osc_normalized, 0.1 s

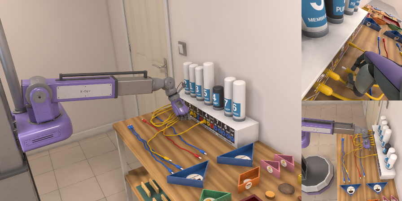R 755 -103 30, 28 26 -93, -3 -96 -27, 0, tips 18 35 106, 19 56 103, 7 32 68, -8 29 63, -17 31 55. Base. Camera -7 -1365 767, 38 85 -38, 89 -44 -11

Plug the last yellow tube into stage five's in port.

[0.000, 0.000, 0.000, 0.000, 0.000, 0.000, 1.00, 0.000, 0.000, 0.000, 0.000, 0.000, 0.000, 0.000, 0.000, 0.000, 0.000, 0.000, 0.000, 0.000, 0.000, 0.000, 0.000, 0.000, 0.000]
